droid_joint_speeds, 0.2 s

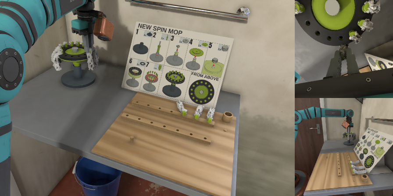R joints -11 19 72 0 89 120, 832 152 180, 0 -1 -100, 95 -32 0, 13. Camera 53 -305 545, 80 20 -56, 28 -96 7

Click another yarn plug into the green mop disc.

[-0.05, 0.04, -0.06, 0.00, 0.02, 0.05, 1.00]
